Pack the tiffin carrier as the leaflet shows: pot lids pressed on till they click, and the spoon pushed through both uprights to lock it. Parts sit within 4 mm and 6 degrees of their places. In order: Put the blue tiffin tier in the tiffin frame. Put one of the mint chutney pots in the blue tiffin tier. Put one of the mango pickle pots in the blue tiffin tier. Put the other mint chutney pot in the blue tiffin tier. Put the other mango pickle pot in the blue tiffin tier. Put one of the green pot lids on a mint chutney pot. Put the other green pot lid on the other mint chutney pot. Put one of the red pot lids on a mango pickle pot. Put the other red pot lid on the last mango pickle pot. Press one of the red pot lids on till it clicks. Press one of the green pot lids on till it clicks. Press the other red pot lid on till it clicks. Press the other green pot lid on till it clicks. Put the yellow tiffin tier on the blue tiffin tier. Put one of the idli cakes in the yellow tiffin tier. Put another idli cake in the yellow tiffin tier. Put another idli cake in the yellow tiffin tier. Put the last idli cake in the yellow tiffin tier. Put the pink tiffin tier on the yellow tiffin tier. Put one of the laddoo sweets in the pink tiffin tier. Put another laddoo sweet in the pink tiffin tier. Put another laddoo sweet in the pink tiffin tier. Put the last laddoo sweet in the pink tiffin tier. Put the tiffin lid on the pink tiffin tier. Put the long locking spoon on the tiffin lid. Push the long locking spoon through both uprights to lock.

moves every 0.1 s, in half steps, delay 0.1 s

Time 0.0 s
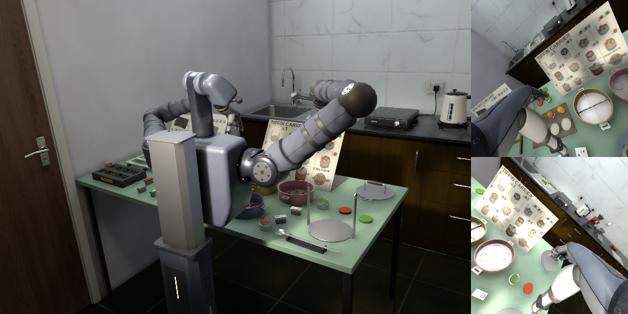C519 R580610605500600500552500586096t515488623i521606624m504606625r487607622l472604602e578555504 L492618667500600500449500414096t515512623i521394624m504394625r487393622l472396602e405596664

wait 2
Li501500500r500511501l500502501
Li502500500m501500500r500542494l502524507
Li502500500m502500500r502563467l506554496
Lr503549448l507560468
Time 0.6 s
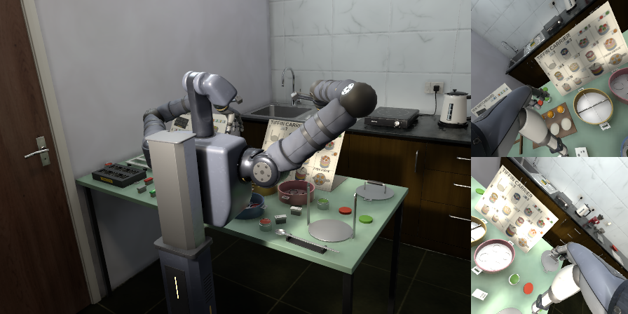C519 R580610605500600500552500586096t515488623i521606624m504606625r487607622l472604602e578555504 L492618667500600500449500414096t515512623i523395624m505394625r487426619l473413608e405596664

Ll504536455
Ll501509466
Ll500499485
Lt500499500i500502501m500501500r500499495l501499494
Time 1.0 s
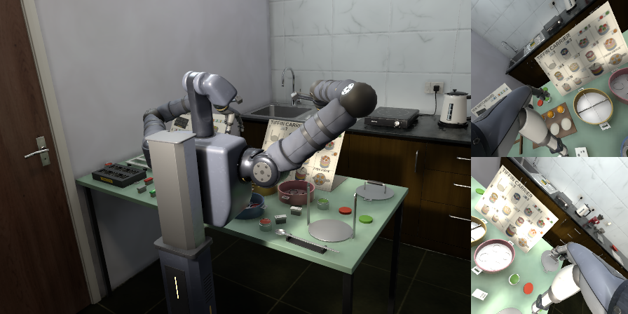C519 R580610605500600500552500586096t515488623i521606624m504606625r487607622l472604602e578555504 L492618667500600500449500414096t515512623i523394624m506394625r490461571l478462563e405596664

L504510491500504500500t500491501i500512501m500509500
L513526477499512502500t500489501i500514501m500512500
L522546462498520504500t500486501i501511500m500512500
L530560450496526505500t500488500i501510500m500512500
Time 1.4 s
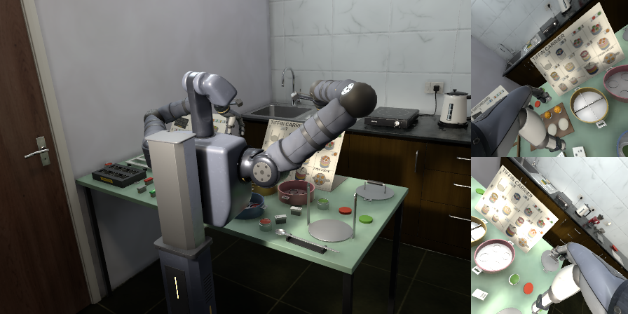C519 R580610605500600500552500586096t515488623i521606624m504606625r487607622l472604602e578555504 L494621663499600500444499417082t515502624i523408626m506404625r490460566l479461559e405597665

L534570441496530505500t500488500i500511500m500512500
L535572439496532505500t500487500i500511500m500512500
L535572439496532505500t500488500i500511500m500512500
L535574439495532506500t500490500i500512500m500512500e540528505
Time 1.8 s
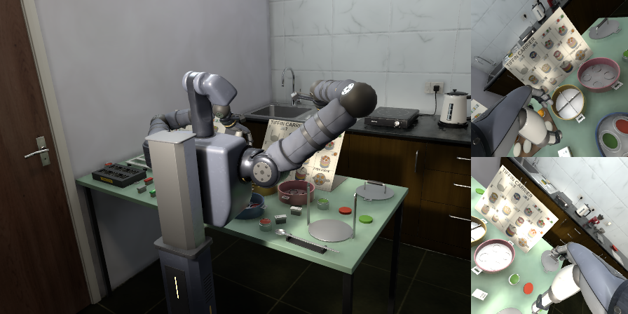C519 R580610605500600500552500586096t515488623i521606624m504606625r487607622l472604602e578555504 L501636651495600497427495432051t515486625i524421626m506419625r490460566l479461559e411603666

L536574437496532505500t500491500i500506500m500511500
L536572437496532505500t500492500i500506500m500505500
L533572438496532505500t500497500m501504500
L533572438496532505500m500501500
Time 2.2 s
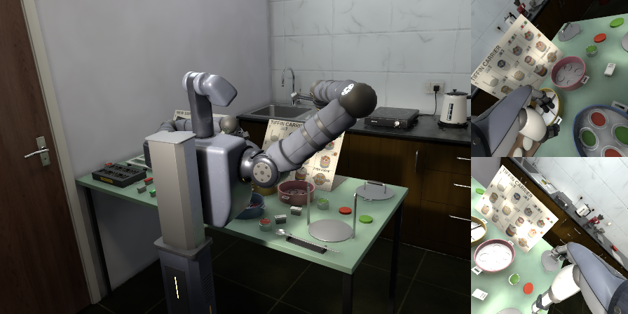C519 R580610605500600500552500586096t515488623i521606624m504606625r487607622l472604602e578556504 L509652637490599496413489452030t515475625i524431626m506431625r490460566l479461559e420611667

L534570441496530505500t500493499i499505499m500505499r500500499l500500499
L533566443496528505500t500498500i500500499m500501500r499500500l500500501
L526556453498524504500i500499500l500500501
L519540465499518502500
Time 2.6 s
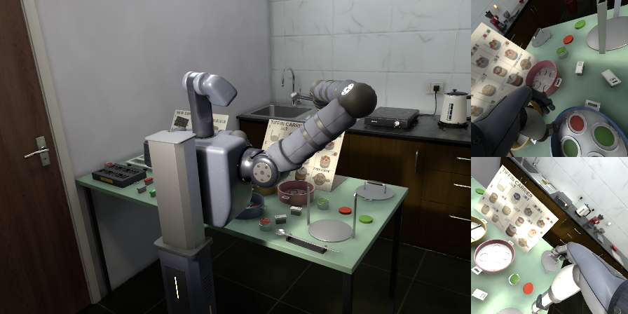C519 R580610605500600500552500586096t515488623i521606624m504606625r487607622l472604602e578556504 L515667625485599496405484472023t515472624i523434625m506434625r490460566l479461559e431620666

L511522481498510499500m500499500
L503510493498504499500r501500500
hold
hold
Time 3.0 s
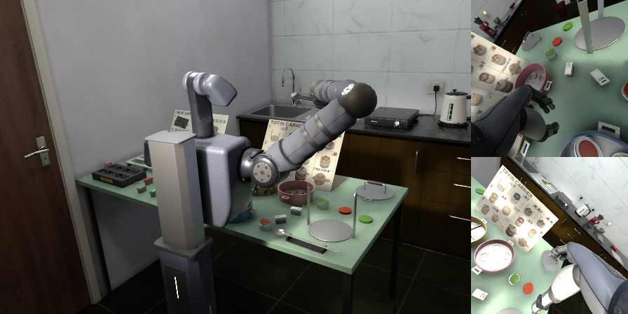C519 R580610605500600500552500586096t515488623i521606624m504606625r487607622l472604602e578556504 L517672621484599496404484479026t515473624i524433626m506433625r490460566l479461560e435623665

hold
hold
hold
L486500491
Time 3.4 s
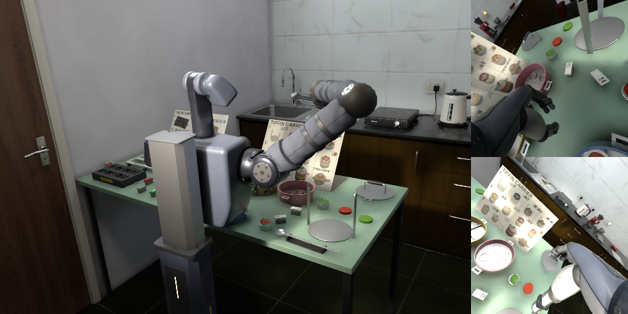C519 R580610605500600500552500586096t515488623i521606624m504606625r487607622l472604602e578556504 L517672621484599496404484479026t515473624i524433626m506433625r490460566l479461560e435623665

L470498484e483494503
L457498478e476494504
L454498476
L462502478
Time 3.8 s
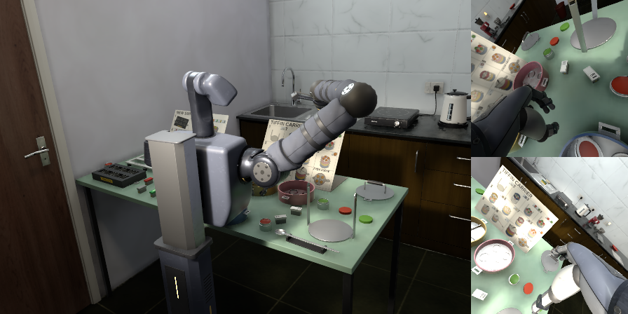C519 R580610605500600500552500586096t515488623i521606624m504606625r487607622l472604602e578555504 L510671617485599497404484479026t515473624i524433626m506433625r490460566l479461560e431623666

L474500486
L485500493
L495500497
hold
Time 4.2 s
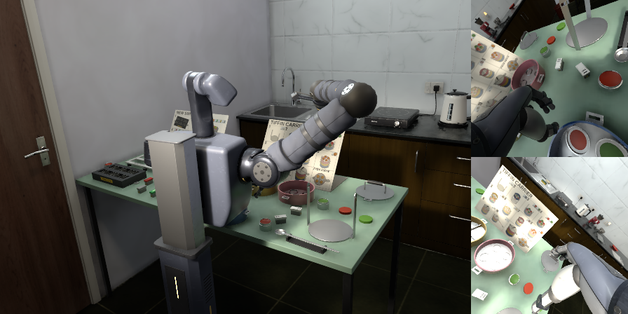C519 R580610605500600500552500586096t515488623i521606624m504606625r487607622l472604602e578556504 L506671615485599496404484479026t515473624i524433626m506433625r490460566l479461560e429623666

hold
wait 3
L483506490
L467516480
L468532483
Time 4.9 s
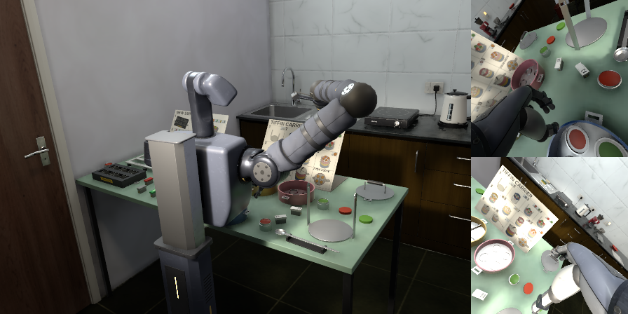C519 R580610605500600500552500586096t515488623i521606624m504606625r487607622l472604602e578555504 L505672614484599496404484479026t515473624i524433626m506433625r490460566l479461560e428624666

L483546490t500495500i500505500m500504500
L493548497m500505500
L498542499t500495500i500506500m500505500
L500524500t500495500i500506500m500505500
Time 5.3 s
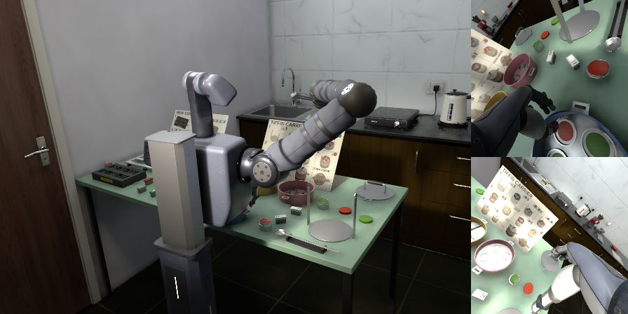C519 R580610605500600500552500586096t515488623i521606624m504606625r487607622l472604602e578555504 L500680612484599496404484479019t515470625i524436626m506436625r490460566l479461560e425630665

Lt500496500i500506500m500505500
Lt500495500i500506500m500505500
Lt500495500i500506500m500505500
L500500500t500495500i500506500m500505500
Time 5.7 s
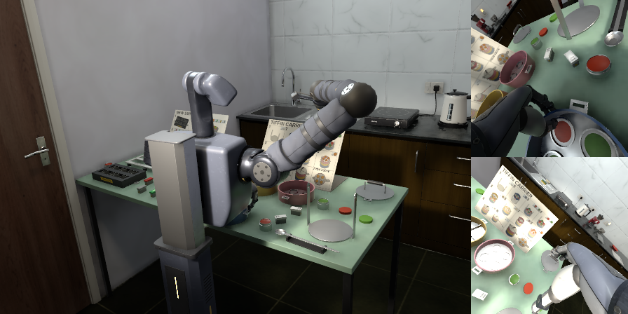C519 R580610605500600500552500586096t515488623i521606624m504606625r487607622l472604602e578555504 L500683612484599496404484479007t515464625i524444626m506442625r490460566l479461560e425632664

Lt500495500i500501499m500505500
Lt501491497i498507497m500504498r500500499l500500499
Lt503473487i496515493m499511493r500500497l500500498
Lt506459474i494522489m498518487l501500497
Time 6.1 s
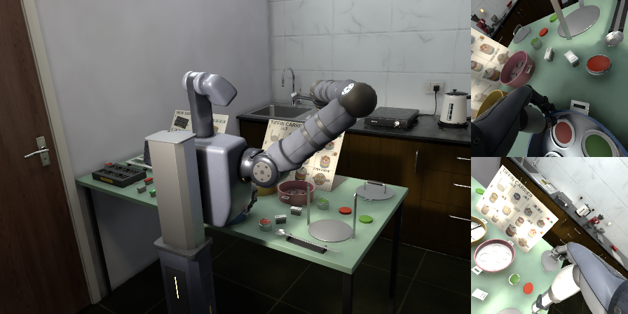C519 R580610605500600500552500586096t515488623i521606624m504606625r487607622l472604602e578555504 L500683612484599496404484479000t515461625i524447626m506447626r490460566l479461560e425632664

Lt507456470i493524487m498520486r500500497
Lt507456470i493525487m498520487r500500497l501500497
Lt507456471r500500497
Lr500500497l500500498
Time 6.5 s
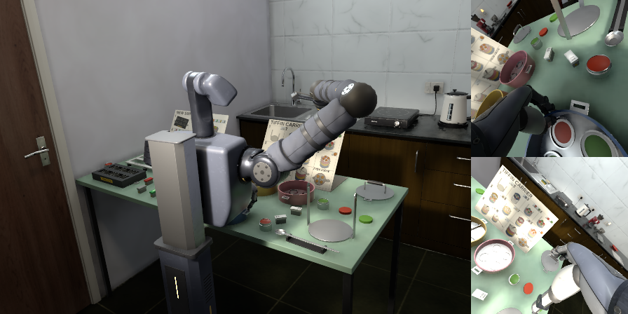C519 R580610605500600500552500586096t515488623i521606624m504606625r487607622l472604602e578555504 L500684612485599496404484479000t515459624i524448625m506447624r491460562l479461556e424632664

L500498500501500503500r500500497l500500498
L500486504501498503500e506482505
L500464515500496500500r499499498l500499498
L499442535500490500500
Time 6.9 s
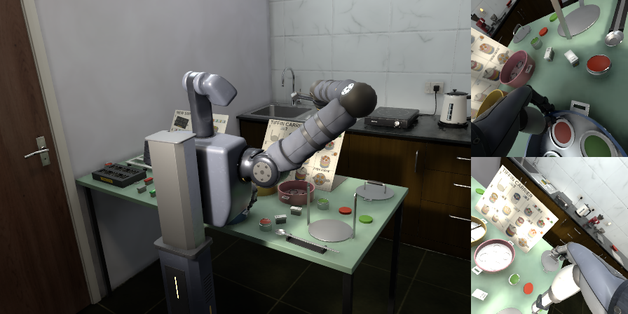C519 R580610605500600500552500586096t515488623i521606624m504606625r487607622l472604602e578555504 L500683612484599497404484478000t515460624i524448626m506448624r491460559l479461554e425630664

L499428559499482502500
L498422576501476503500r500499499l500499499
L498420581501476503500
L498420581499476502500
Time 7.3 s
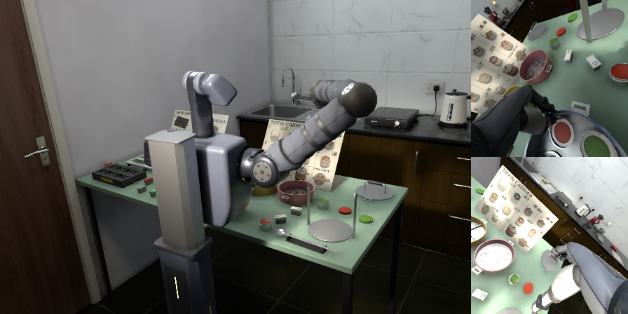C519 R580610605500600500552500586096t515488623i521606624m504606625r487607622l472604602e578555504 L500669623485599495407484467000t515460624i524448626m506448624r490459557l479460552e419621666

L498420581499476502500t507456470r500499499l500499499
L498422581500476500500e474450499
L498422581502476501500
L499422579501476503500m498520488r499498499
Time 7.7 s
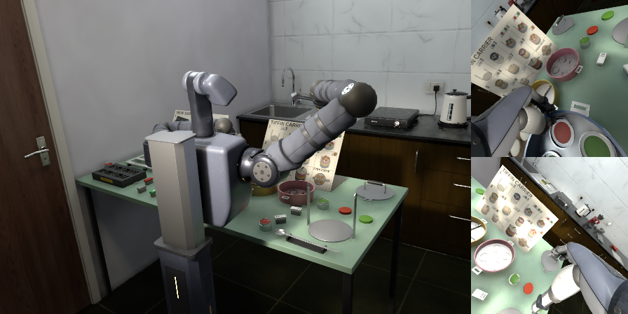C519 R580610605500600500552500586096t515488623i521606624m504606625r487607622l472604602e578555504 L499652641486599492414484451000t515460624i524448626m506448624r490458556l478458551e412611667

L499422579499476502500
L499422579499476502500
L497424578500476500500
L498434565500480500500
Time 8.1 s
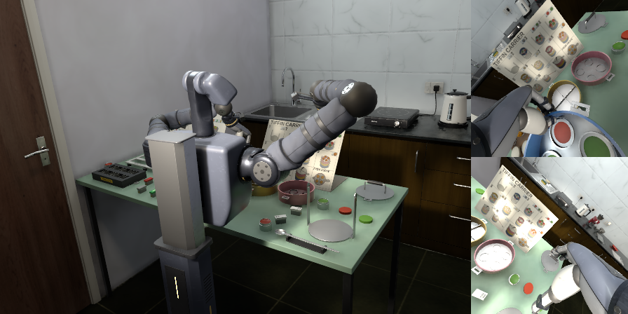C519 R580610605500600500552500586096t515488623i521606624m504606625r487607622l472604602e578555504 L499635658487599489425483436000t515459624i524448626m507447625r489457556l478458551e410603666

L500450548501484503500
L500470529501490503500
hold
L499498502
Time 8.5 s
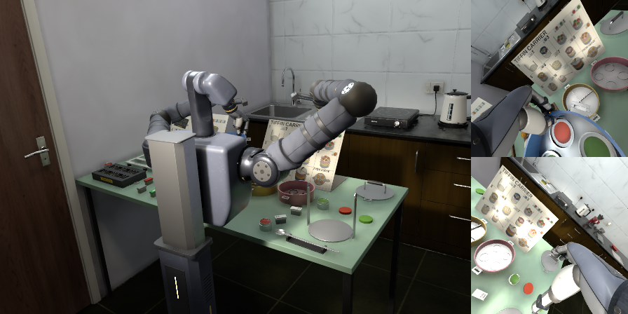C519 R580610605500600500552500586096t515488623i521606624m504606625r487607622l472604602e578555504 L499624669488599488433483428000t515459624i524448626m507447625r489457556l478458551e412598666

hold
hold
B501500497
B505500487
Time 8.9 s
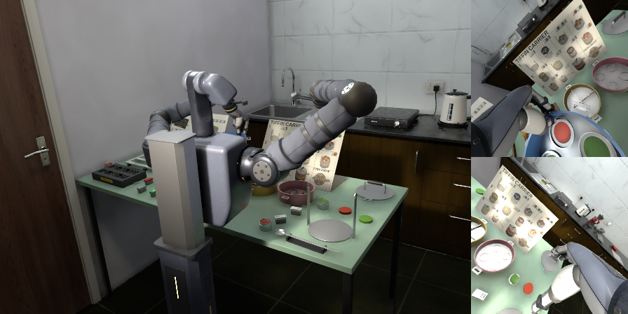C519 R580610605500600500552500586096t515488623i521606624m504606625r487607622l472604602e578555504 L499624669489599488433484427000t515459624i524448626m507447625r489457556l478458551e411598666

B510500473
R503502499 B515499458
R505502498 L506500501 B520499447
B523499438
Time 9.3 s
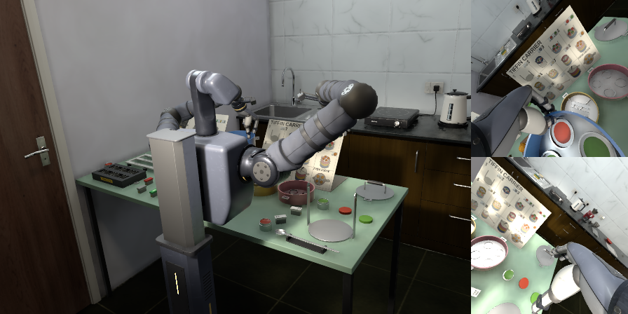C519 R588610598500600500559500580096t515488623i521606624m504606625r487607622l472604602e577555499 L513624669488599490427484434000t515459624i524448626m507447625r489457556l478458551e423598672

L504498497 B526498432
L501498498 B527498426
R501500498 L501498498499502502500 B528498426
B527498428
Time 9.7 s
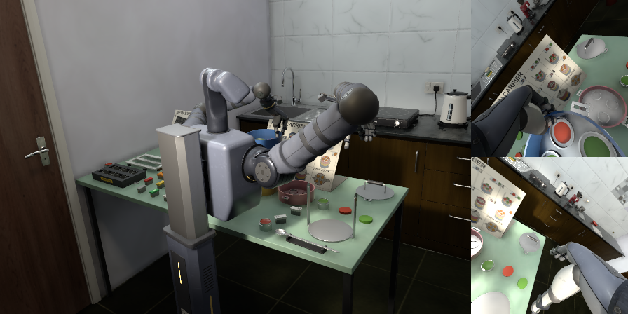C519 R604610579500600500575500566096t515488623i521606624m504606625r487607622l472604602e573555485 L546624665486599492415484451000t515459624i524448626m507447625r489457556l478458551e457598686

B526498432
B523499439
B519499450
B515499460
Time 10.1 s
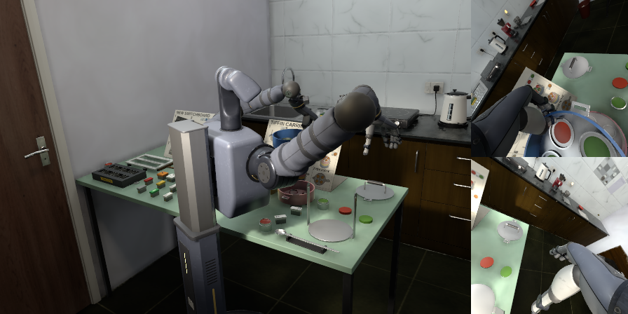C519 R615610559500600500586500551096t515488623i521606624m504606625r487607622l472604602e566555472 L575624654484599495406483469000t515459624i524448626m507447625r489457556l478458551e493598693

L496496500 B510499473
R497498501 B504500488
R496498503 L495496502498498499500 B497500493
B489500486
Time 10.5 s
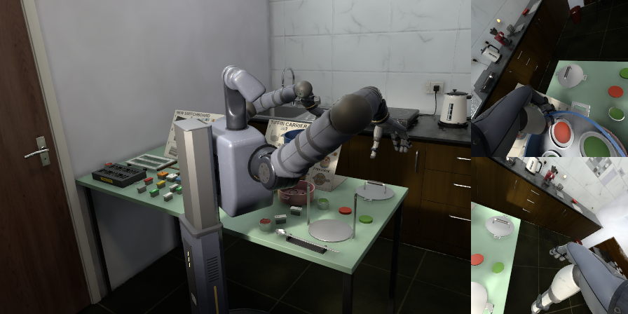C519 R618611552500600500589500545096t515488623i521606624m504606625r487607622l472604602e562555467 L585624649483599496405483475000t515459624i524448626m507447625r489457556l478458551e509598694

B481500473
L496496494 B472501460
R497498492 L499496493 B464501449
L499496493501500503500 B458502440
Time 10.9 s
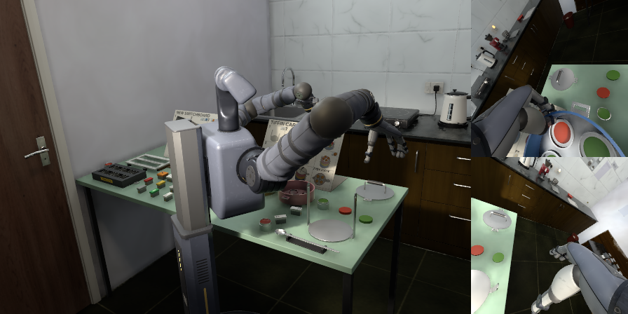C519 R608610537500600500593500537096t515488623i521606624m504606625r487607622l472604602e549555459 L583624637484599497403484483000t515459624i524448626m507447625r489457556l478458551e510598689

R495498497 B452503433
R496498498 B448503427
R495498497 B444504424
B443504421
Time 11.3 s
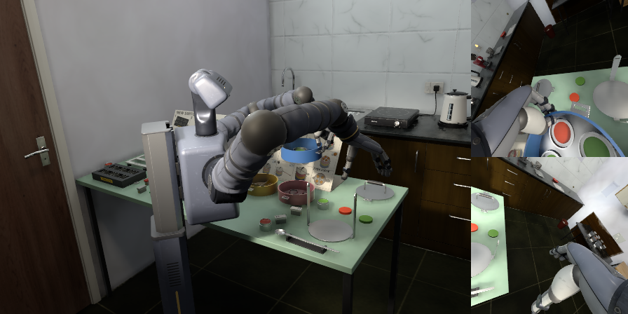C519 R581610505500600500598500518096t515488623i521606624m504606625r487607622l472604602e510555441 L577624608483599501402483502000t515459624i524448626m507447625r489457556l478458551e516598674

L496498498500502500500 B442504420
L497498501 B443504423
B446504425
B450504431
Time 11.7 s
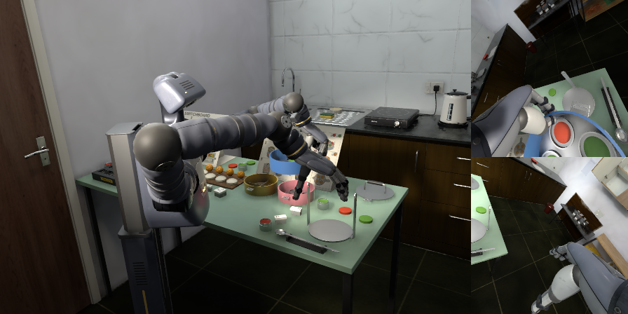C519 R542610475500600500600500494096t515488623i521606624m504606625r487607622l472604602e458556430 L561624576484599505405483526000t515459624i524448626m507447625r489457556l478458551e518598655

B455503439
R504500502 B460503449
L503500504 B468502458
B476502469
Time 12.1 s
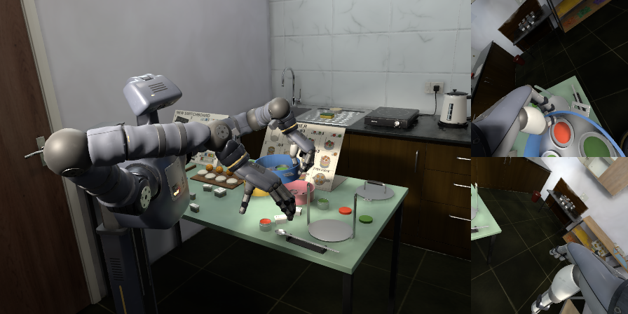C519 R508610459500600500597500476096t515488623i521606624m504606625r487607622l472604602e415556430 L545624555485599508411483543000t515459624i524448626m507447625r489457556l478458551e517598639

R505502503 L505500503 B485501481
L505502503 B493501492
R507502503 L505502504501498503500
hold
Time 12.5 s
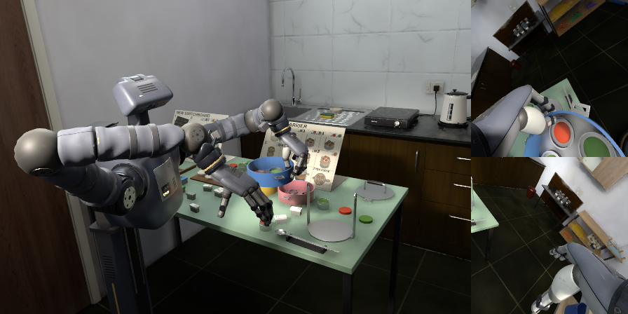C519 R498610456500600500596500472096t515488623i521606624m504606625r487607622l472604602e400555432 L540624551486599508413483547000t515459624i524448626m507447625r489457556l478458551e515598634

L502498501
hold
L496496498
hold
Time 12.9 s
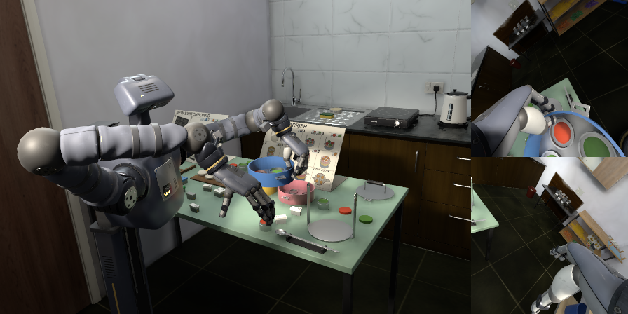C519 R499610456500600500596500472096t515488623i521606624m504606625r487607622l472604602e400555432 L540624551485599508413483546000t515459624i524448626m507447625r489457556l478458551e515598634

hold
hold
hold
L519502507500494500500 B500500500
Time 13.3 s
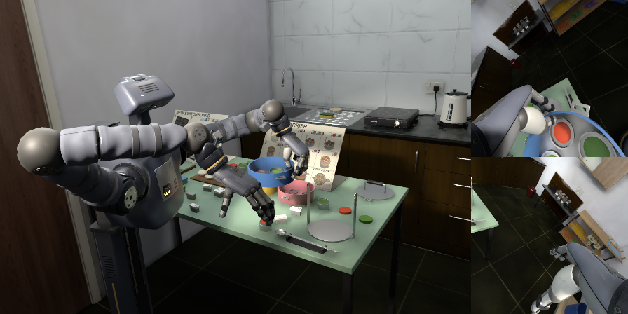C519 R499610456500600500596500471096t515488623i521606624m504606625r487607622l472604602e400555432 L540624551485599508413483546000t515459624i524448626m507447625r489457556l478458551e515598634

L542508513500486500500
L565516521501480503500
L580520526501476503500
L588520528500472500500
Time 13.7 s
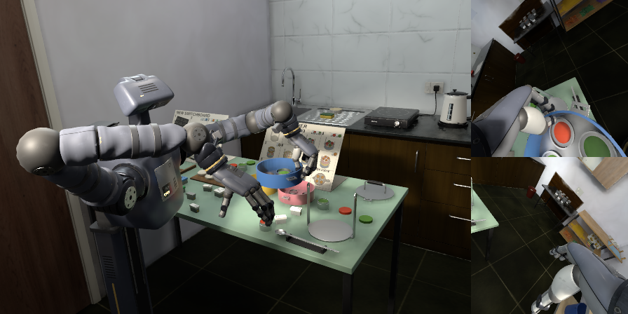C519 R498610456500600500596500471096t515488623i521606624m504606625r487607622l472604602e400555432 L551627554484598507409482537000t515459624i524448626m507447625r489457556l478458551e516599634

L590520529501470498500
L588520528500472500500t508456470i493524487m498520488
L588520528500472500500e507500479
L590520529500472500500
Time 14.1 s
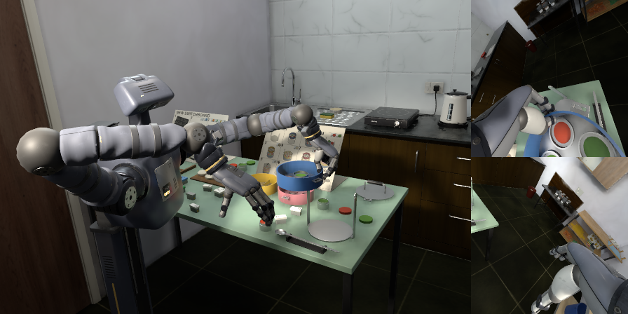C519 R498610456500600500596500471096t515488623i521606624m504606625r487607622l472604602e400555432 L570631560483598503403482517000t515459624i524448626m506447625r489457556l478458551e517602632

L591518527501472498500
L585520526503472499500
L578516523501474498500
L560512517500480500500
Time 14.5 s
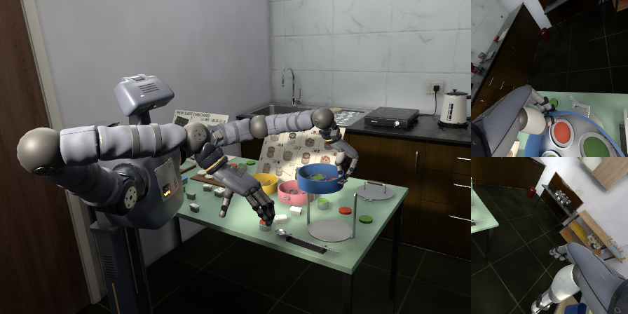C519 R499610456500600500596500471096t515488623i521606624m504606625r487607622l472604602e400555432 L589636566483598500402483496000t515459624i524448626m506447625r489457556l478458551e519602625

L541508512500488500500
L520502505500494500500
L505498503
hold
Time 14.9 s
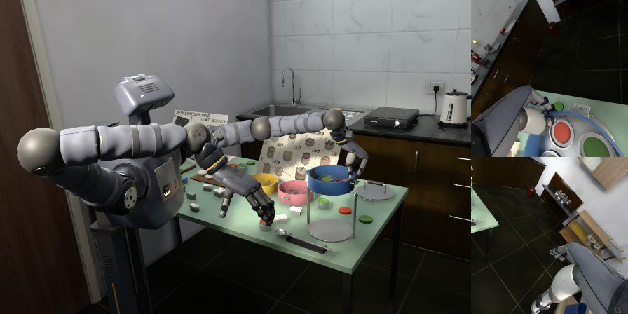C519 R499610456500600500596500471096t515488623i521606624m504606625r487607622l472604602e400555432 L597638568483598498402483488000t515459624i524448626m506447625r489457556l478458551e521602618

hold
L500498500500500500500
hold
hold
L498498499
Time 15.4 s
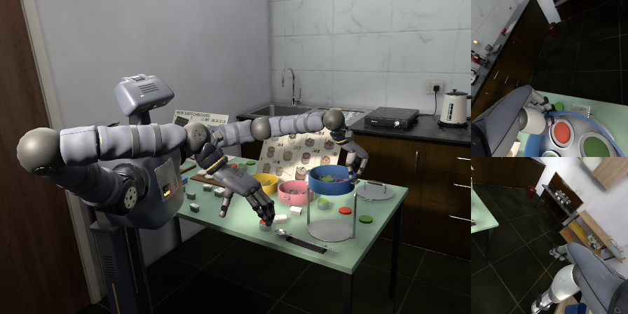C519 R499610456500600500596500471096t515488623i521606624m504606625r487607622l472604602e400555432 L597638568484599498402483488000t515459624i524448626m506447625r489457556l478458551e521602618

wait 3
L497506501497496501500
L497516501496494503500
L499530502498494504500
L500538500
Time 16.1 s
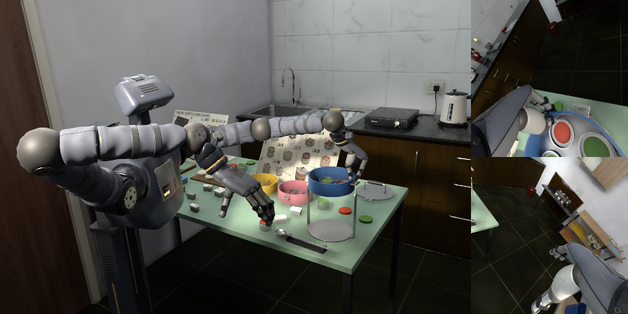C519 R498610456500600500596500471096t515488623i521606624m504606625r487607622l472604602e400555432 L597640568483599497402483486000t515459624i524448626m506447625r489457556l478458551e521603619

L500538500e497510507
L499530502e497510507
L499520502e498510504
L498518499e496510503
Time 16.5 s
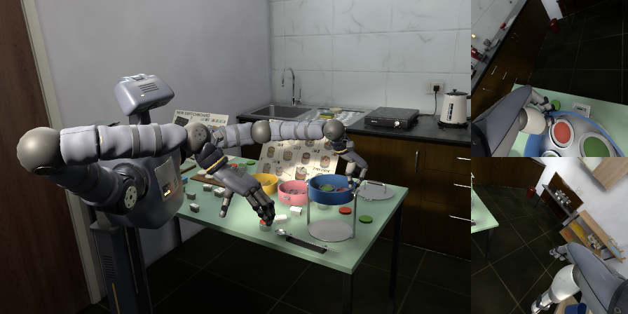C519 R499610456500600500596500471096t515488623i521606624m504606625r487607622l472604602e400555432 L597648568483598496403482485000t515459624i524448626m506447625r489457556l478458551e521606620

L498514499m499519489
L497514501
L500506500
hold
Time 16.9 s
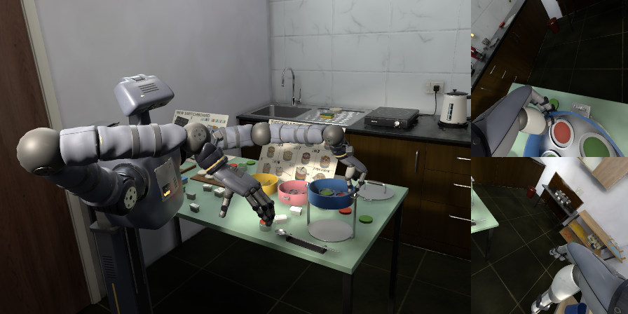C519 R499610456500600500596500471096t515488623i521606624m504606625r487607622l472604602e400555432 L596652568483598497403482485000t515459624i524448626m506447625r489457556l478458551e521608620

L500498500
hold
hold
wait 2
L498518499
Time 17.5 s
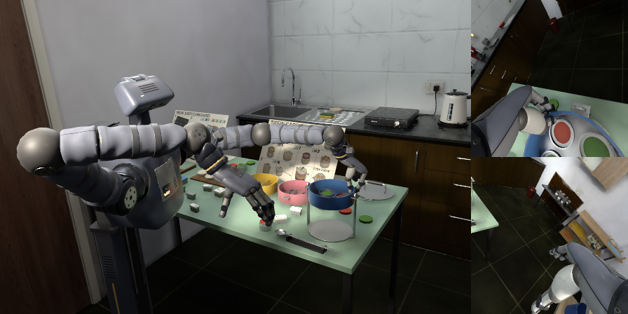C519 R499610456500600500596500471096t515488623i521606624m504606625r487607622l472604602e400555432 L597652568483598497403482485000t515459624i524448626m506447625r489457556l478458551e521608620

L500540500
L499556502
L499558502497498501500
L499560502
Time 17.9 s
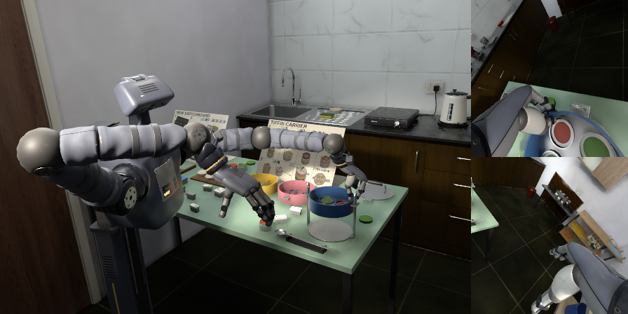C519 R499610456500600500596500471096t515488623i521606624m504606625r487607622l472604602e400555432 L597661568482598496403482485000t515459624i524448626m506447625r489457556l478458551e520612620

L500558500
L500558500
L500556500e497520496
L500546500e497516496
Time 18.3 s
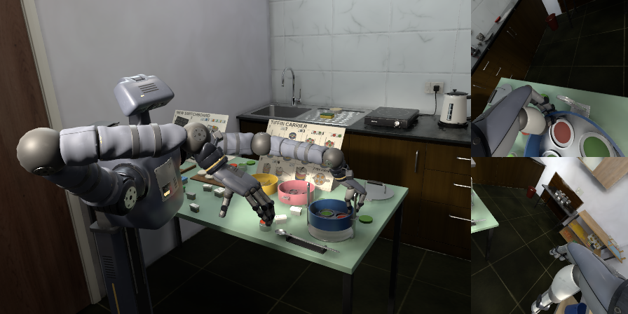C519 R499610456500600500596500471096t515488623i521606624m504606625r487607622l472604602e400555432 L597674568483598496403482484000t515459624i524448626m506447625r489457556l478458551e520619620

L500534500e497514496
L499522502t509456470i492525486e496510500
L497516501e498506499
L498506499
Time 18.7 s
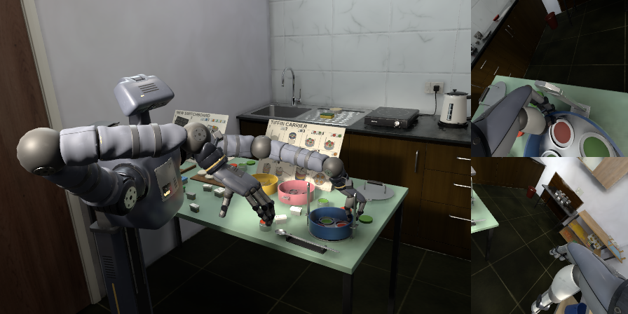C519 R499610456500600500596500471096t515488623i521606624m504606625r487607622l472604602e400555432 L597682568483598495403482484000t515459624i524448626m506447625r489457556l478458551e520622619

hold
hold
hold
L500502500500500500500t504475488i496513494m500510495
Lt500499500i500501500m500501500
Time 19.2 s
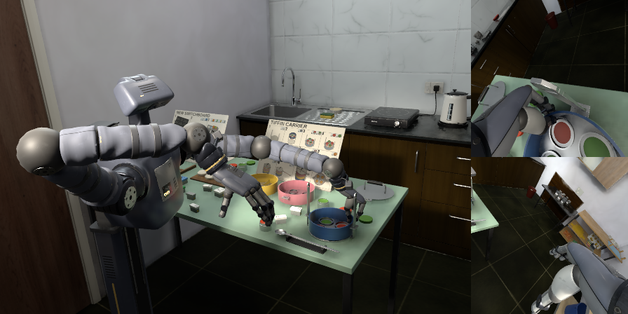C519 R498610456500600500596500471096t515488623i521606624m504606625r487607622l472604602e400555432 L597682568483598495403482484000t515460624i524448626m506447625r489457556l478458551e520622619

Lt500501500i500498500m499499500
Lt500502500i500497500m500497500
Lt500502499i500496500m500496500
L500500500t500506500i500490500m500492500r500501502l500501501
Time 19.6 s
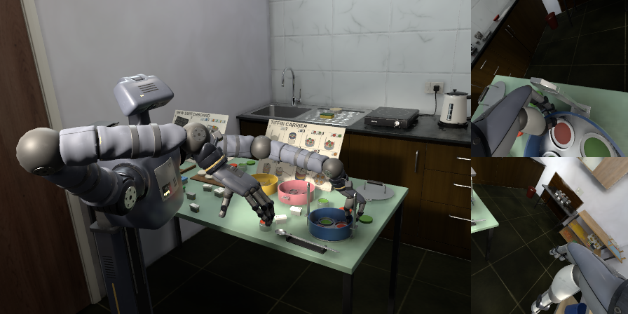C519 R498610456500600500596500471096t515488623i521606624m504606625r487607622l472604602e400555432 L597682568483598495403482484002t515463625i524447626m506446625r489457556l478458551e519622619

Lt500508500i500490500m500492500r501504504l501503503
Lt500506500m500494500r500501505l500501504
Lt500502500r500501503l501501503
Lr500499504l500499504
